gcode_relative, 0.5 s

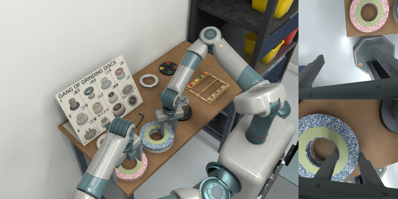R 463 -60 35, 1 0 -100, -57 -82 0, 51. L 391 303 228, 0 0 -100, 0 -100 0, 128. Base. Camera -76 695 1275, 45 -51 -73, -77 -64 -2

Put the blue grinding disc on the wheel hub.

T1 G91 G1 X3.4 Y0.5 Z18.9 A-0.1 B-0.3 C-0.1 S40.8
T2 G91 G1 X1.8 Y0.4 Z-0.8
